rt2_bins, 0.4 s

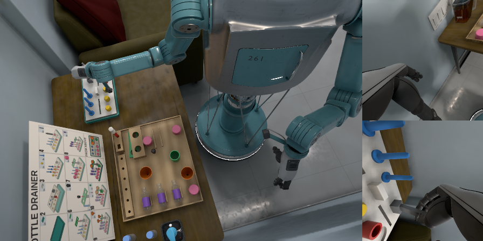R -34 -713 858, -69 -21 -69, 17 -98 13, 5, tips 14 38 124, 23 58 125, 6 58 125. L 421 37 881, -28 0 -96, -96 0 28, 96, tips 15 12 123, 21 -106 124, 4 -106 125. Base. Camera 592 -231 1717, -39 -6 -92, 1 100 -7

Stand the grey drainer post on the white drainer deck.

0 132 124 122 143 144 129 255 128 128 128 128 128 128 128 128 128 128 128 128 128 128 128 0 128 128 128 128 128 128 128 128 128 128 128 128
